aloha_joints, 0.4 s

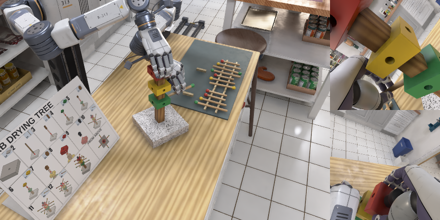R joints 98 14 -76 73 57 -94 67, 675 -44 290, 1 0 -100, 97 -24 1, 53, tips 14 13 124, 22 81 125, 4 81 125, -13 82 121, -27 89 109. L joints 82 17 -86 88 23 -81 69, 693 27 158, 39 20 -90, -92 6 -38, 3, tips 14 -37 124, 24 -54 125, 7 -56 124, -10 -43 56, -22 -42 51. Torso joints 695. Base. Camera 1229 -622 882, -48 52 -70, 73 68 1
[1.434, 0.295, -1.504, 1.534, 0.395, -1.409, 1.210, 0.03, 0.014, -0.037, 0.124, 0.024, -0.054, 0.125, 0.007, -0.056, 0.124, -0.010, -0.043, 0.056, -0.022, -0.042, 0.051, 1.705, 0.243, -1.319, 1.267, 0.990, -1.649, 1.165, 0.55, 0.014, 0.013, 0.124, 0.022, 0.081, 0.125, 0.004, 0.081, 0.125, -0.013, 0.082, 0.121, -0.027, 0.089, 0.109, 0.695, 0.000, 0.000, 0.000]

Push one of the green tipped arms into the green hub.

[1.434, 0.259, -1.502, 1.513, 0.395, -1.420, 1.212, 0.00, 0.023, -0.060, 0.115, 0.020, -0.037, 0.117, 0.006, -0.048, 0.120, -0.010, -0.043, 0.056, -0.022, -0.042, 0.051, 1.694, 0.246, -1.324, 1.267, 0.990, -1.641, 1.163, 0.40, 0.016, 0.047, 0.116, 0.022, 0.062, 0.122, 0.004, 0.071, 0.123, -0.013, 0.077, 0.121, -0.027, 0.089, 0.110, 0.694, 0.000, 0.000, 0.000]
